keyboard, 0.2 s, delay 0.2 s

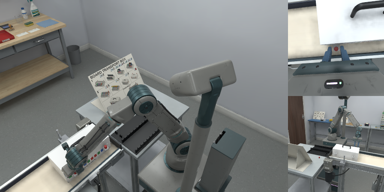R -346 947 559, -31 91 28, 66 0 75, 28. Base. Camera 1090, 0 65 76, 100 1 0

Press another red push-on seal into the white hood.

> d17 r30 w29 k2 l1
